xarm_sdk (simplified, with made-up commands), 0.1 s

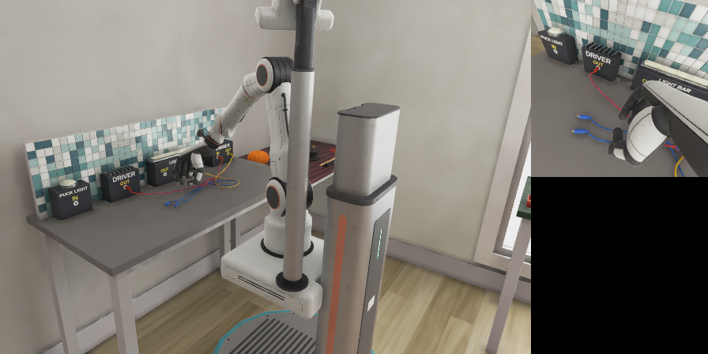R 574 -41 50, -11 37 -92, 99 5 -10, 9, tips 24 45 155, 25 89 157, 9 62 105, -14 57 94, -31 56 84. Base. Camera -514 909 615, 55 -76 -35, -80 -60 2
arm.set_servo_cartesian([574.4, -41.3, 49.8, -173.9, -21.9, 90.7])
arm.set_gripper_position(55)
arm.move_thumb(24.5, 45.1, 154.9)
arm.move_index(24.8, 88.7, 156.8)
arm.move_middle(9.1, 62.0, 105.0)
arm.move_ring(-14.3, 57.0, 93.8)
arm.move_little(-30.7, 55.7, 84.4)
base.move(0.0, 0.0, 0.0)

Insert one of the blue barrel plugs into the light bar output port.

arm.set_servo_cartesian([565.3, -23.8, 46.1, -177.1, -24.7, 99.6])
arm.set_gripper_position(54)
arm.move_thumb(24.6, 45.2, 154.9)
arm.move_index(25.3, 87.8, 157.0)
arm.move_middle(9.1, 62.1, 105.3)
arm.move_ring(-14.6, 57.1, 93.5)
arm.move_little(-30.2, 55.8, 84.0)
